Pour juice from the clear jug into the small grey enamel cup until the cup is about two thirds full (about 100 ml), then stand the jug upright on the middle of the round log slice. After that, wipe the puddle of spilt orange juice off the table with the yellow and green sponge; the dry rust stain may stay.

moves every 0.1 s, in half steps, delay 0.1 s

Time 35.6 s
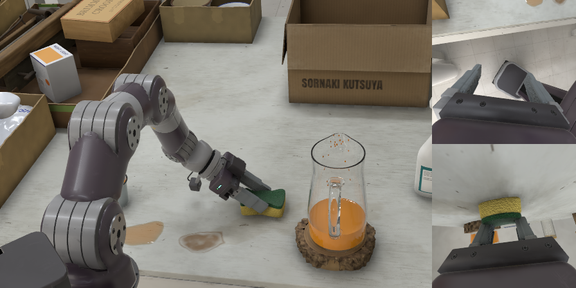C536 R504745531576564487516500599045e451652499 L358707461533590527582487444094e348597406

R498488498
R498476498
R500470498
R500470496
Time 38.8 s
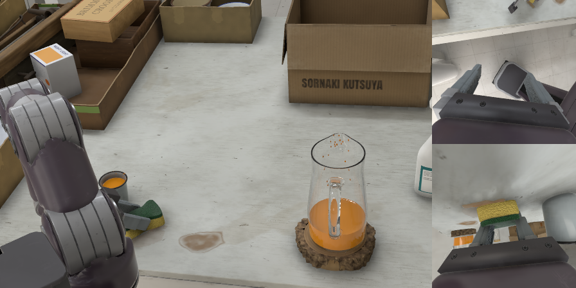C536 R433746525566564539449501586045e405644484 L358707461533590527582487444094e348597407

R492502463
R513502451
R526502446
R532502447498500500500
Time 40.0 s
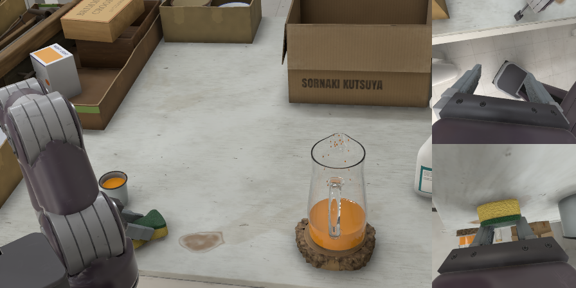C536 R435746519566564539449501586045e405642482 L358707461533590528582487444094e348597407

R480486540
R493474529502502502500
R524468517502508502500
R558472506502516500500
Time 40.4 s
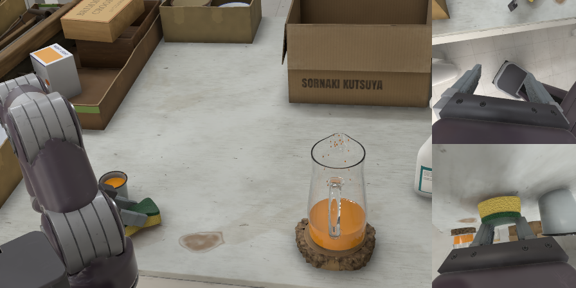C536 R433743526566564538450500586045e405641483 L358707461533590527582487444094e348597407

R586482503500524500500
R602494505500528500500
R610498506500530500500e570508525
R612498506500532498500e570512523
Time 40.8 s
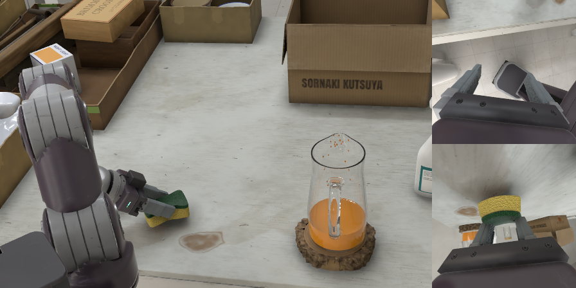C536 R452740527572565526466500594044e415638487 L358707461533590527582487444094e348597406

R612496504500532498500e570512523
R610496506502532498500e570512523
R610496506502532498500e570518519 Le500500502
R610496504500532500500
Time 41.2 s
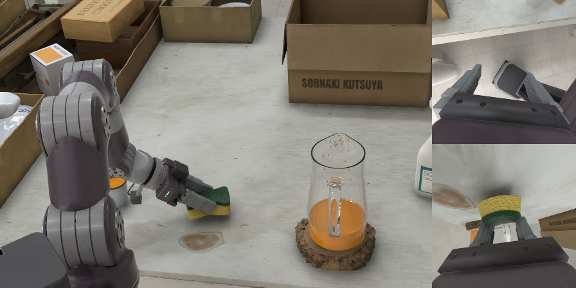C536 R479740530576564506492500600044e435642494 L358707461533590527582487444094e348597406

R608496503500530500500
R602496505500528498500
R580498502500522498500
R552498499500516498500
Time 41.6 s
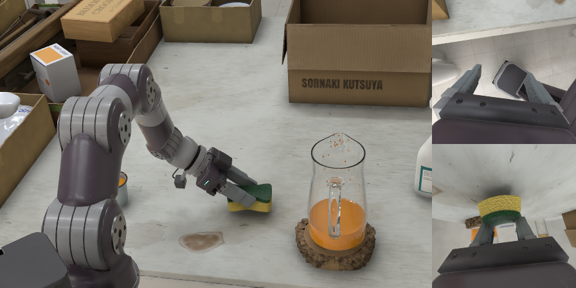C536 R499740531576564491511501599044e446645496 L358707461533590527582487444094e348597406

R524496499
R506496499502502500500
R498496500502500500500
hold
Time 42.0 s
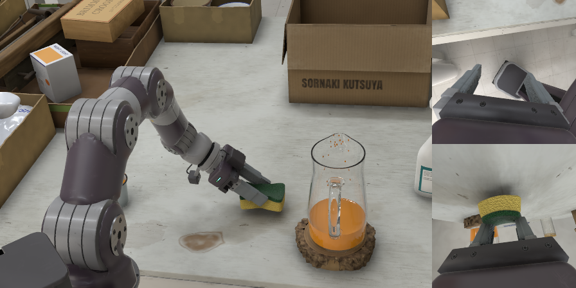C536 R503740531575564487516500599044e450648497 L358707461533590527582487444094e348597406

R500500498500500500490
R500506498500500500490
R500512498500500500490
R498518498500500500490
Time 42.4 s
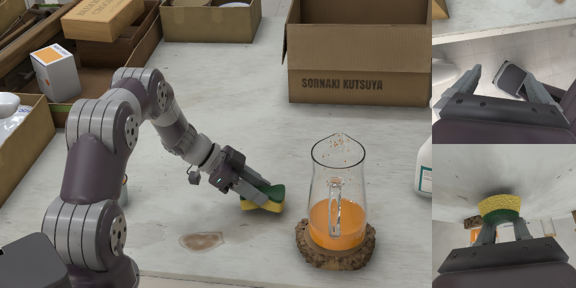C536 R504741531575564487517500599033e450649498 L358707461533590527582487444094e348597406

R498522498500500500490
R500514498500498498490
R500508498500498500540
R498504498500500500540
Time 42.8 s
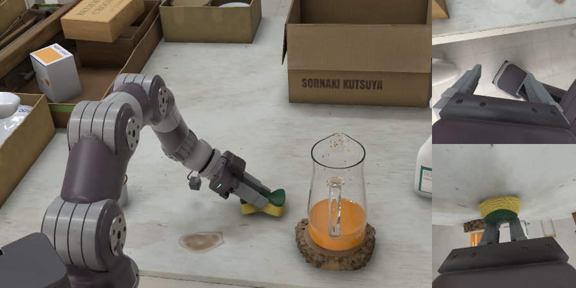C536 R503744531576564488516500599036e450652498 L358707461533590527582487444094e348597406

R500504496500500500540
R500498498502500500525
hold
hold
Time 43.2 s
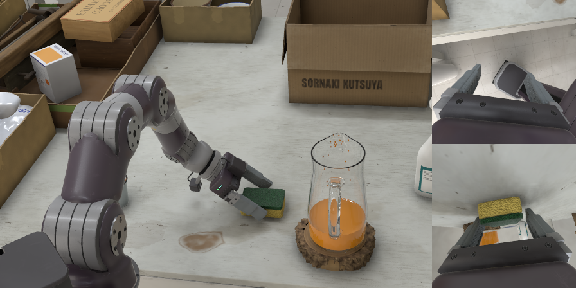C536 R504745531576564488516500599090e450653498 L358707461533590527582487444094e348597406

hold
hold
R494486499
R486470499
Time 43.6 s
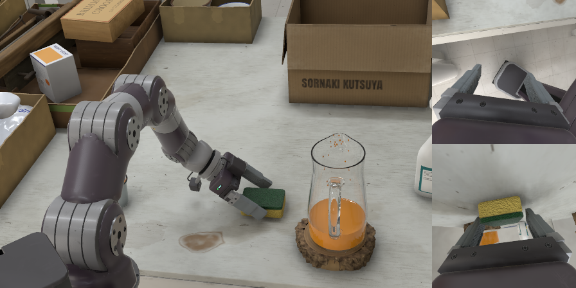C536 R503744531576564488516500599090e450652498 L358707461533590527582487444094e348597406

R476446501
R470424503
R466410502
R466404502
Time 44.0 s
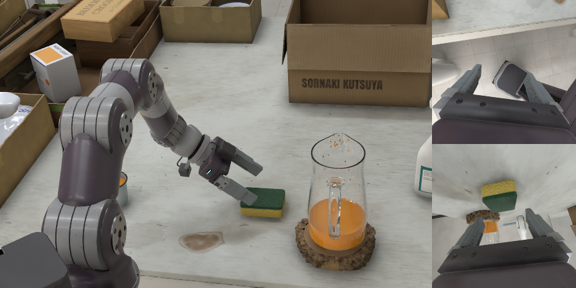C536 R498732532576564488516499599090e447643497 L358707461533590527582487444094e348597406

R470406503
R472414503
R478436502
R486458501
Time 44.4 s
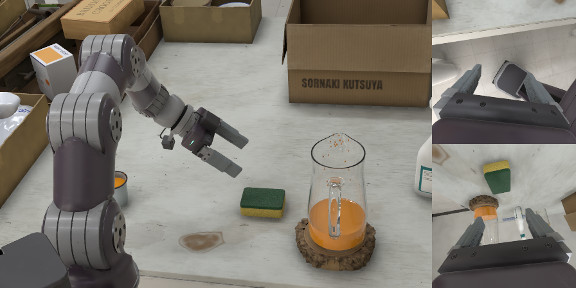C536 R491713533576564488516499599090e442627491 L358707461533590527582487444094e348597406

R494478499
hold
hold
hold
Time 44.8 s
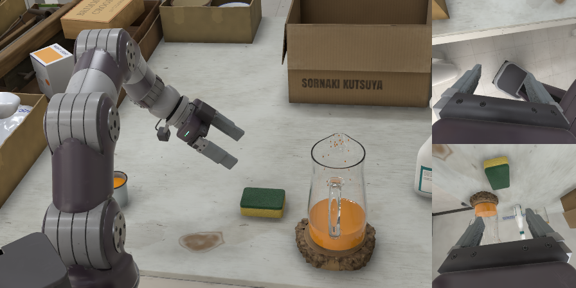C536 R490710533576564488516500599090e441626490 L358707461533590527582487444094e348597406

hold
hold
hold
hold
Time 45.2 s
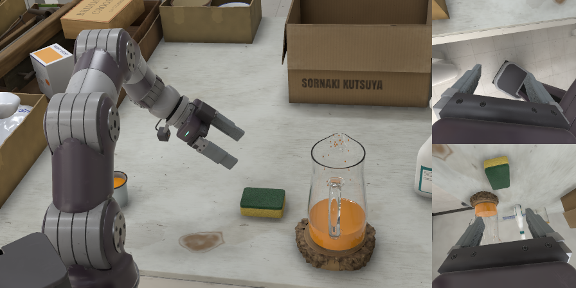C536 R490710533576564488516500599090e441626491 L358707461533590527582487444094e348597406

hold
hold
hold
hold
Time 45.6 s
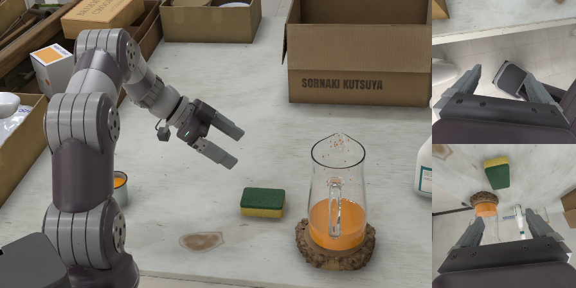C536 R490710533576564488516500599090e441626491 L358707461533590527582487444094e348597406

hold
hold
hold
hold
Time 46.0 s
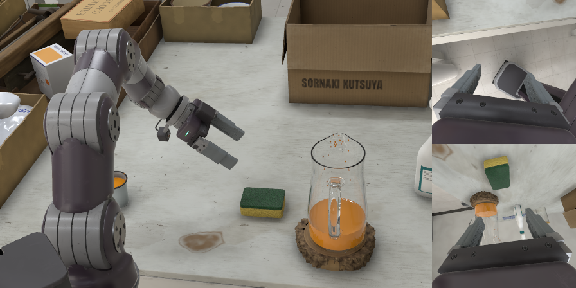C536 R490710533576564488516500599090e441626491 L358707461533590527582487444094e348597406

done
